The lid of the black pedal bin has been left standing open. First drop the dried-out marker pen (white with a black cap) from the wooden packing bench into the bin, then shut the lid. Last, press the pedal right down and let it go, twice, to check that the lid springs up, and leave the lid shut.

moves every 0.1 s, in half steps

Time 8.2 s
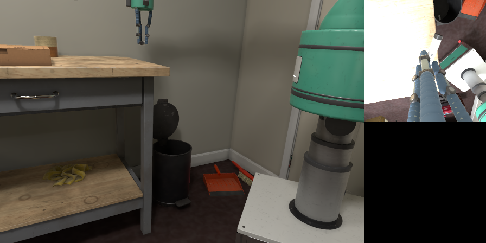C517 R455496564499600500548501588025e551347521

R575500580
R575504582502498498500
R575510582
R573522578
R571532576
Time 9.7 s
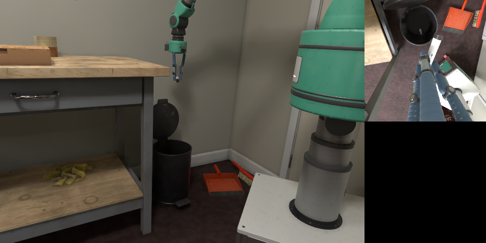C517 R497546611501600500546500589025e556373555

R496612500
R498612500
R498612500
R496610500500498502500
R496612500
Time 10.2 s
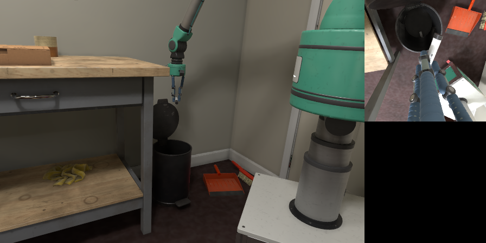C517 R497573612501600500546500589025e550397562

R496610500
R496610498
R496610500
R498612500
R498612500
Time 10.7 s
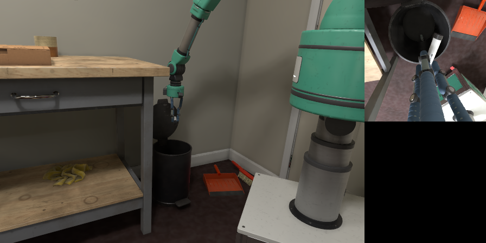C517 R497607613501600499545501589025e546424566

R496608498
R496598500
R496574500
R496550498
R496522500
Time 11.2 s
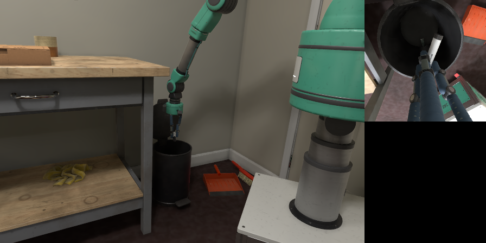C517 R496630613500600499545500589025e545447567

R498508500
hold
R500500498
hold
hold
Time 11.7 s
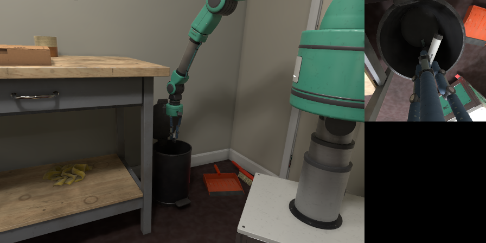C517 R496631613500600500545500589025e545448567

hold
R500498498
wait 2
R500500500
hold
R500504500
R500514500e496510502
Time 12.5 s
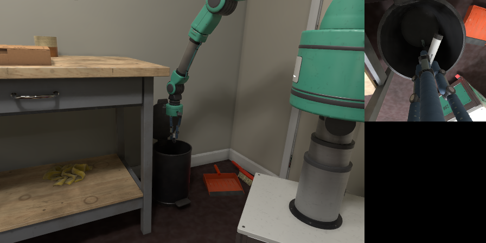C517 R496631612500600500545500589025e545448567

R500530500e496526502
R502544498e498542500
R500550500e500550500
R498548502e500548500
R500546502e500546500
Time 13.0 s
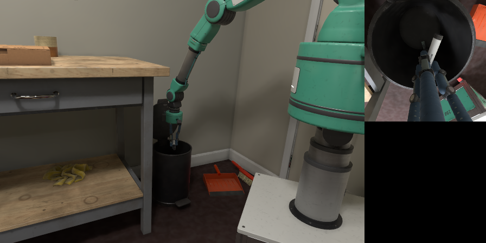C517 R496643612500600500545500589025e544460567

R500538500e500538500
R500534500e500534498
R498528500e498528500
R500530500e498528500
R502528498e500528500
